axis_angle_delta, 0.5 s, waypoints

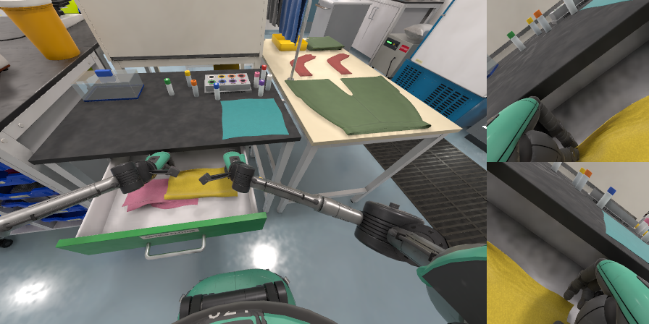R 533 -15 720, 24 9 -97, 97 4 24, 17, tips 15 24 124, 15 70 125, 6 43 74, -10 40 66, -21 39 60. L 544 194 733, 18 -9 -98, -98 6 -18, 0, tips 14 -39 125, 18 -49 125, 6 -45 63, -10 -43 56, -22 -41 51. Base. Head -8 42. Camera 155 -11 1248, 61 -10 -78, -14 -99 2

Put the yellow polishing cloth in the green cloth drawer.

right position: 1.0 0.0 0.0; rotation: -0.13 -0.99 -0.01 2.1; gripper: 1.7; thumb: 0.0 -0.1 0.0; index: 0.0 0.0 0.0; middle: 0.0 0.0 0.0; ring: 0.0 0.1 -0.1; little: -0.1 0.0 -0.1
left thumb: 0.2 -1.8 -0.6; index: 0.2 1.6 -0.7; middle: 0.0 0.0 0.0; ring: -0.1 0.1 0.0; little: 0.0 0.0 0.0
base: 0.0 0.0 0.0
